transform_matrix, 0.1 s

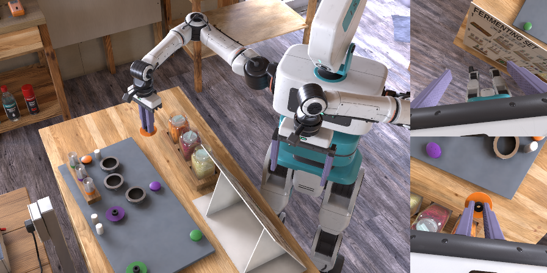R 231 -593 141, 0 -1 -100, -32 -95 0, 20. L 440 18 375, 0 0 -100, 0 -100 0, 128. Base. Camera 1362 165 1374, -66 -30 -69, -41 91 -1
right matrix: 0.947 -0.322 0.005 0.231 -0.322 -0.947 -0.006 -0.593 0.006 0.005 -1.000 0.141; gripper: 0.020
left matrix: 1.000 0.002 0.000 0.440 0.002 -1.000 0.000 0.018 0.000 0.000 -1.000 0.375; gripper: 0.128
base: 0.000 0.000 0.000

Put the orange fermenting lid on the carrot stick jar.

right matrix: 0.947 -0.322 -0.002 0.200 -0.322 -0.947 0.001 -0.572 -0.003 -0.001 -1.000 0.171; gripper: 0.000
left matrix: 1.000 0.002 0.001 0.440 0.002 -1.000 -0.001 0.018 0.001 0.001 -1.000 0.375
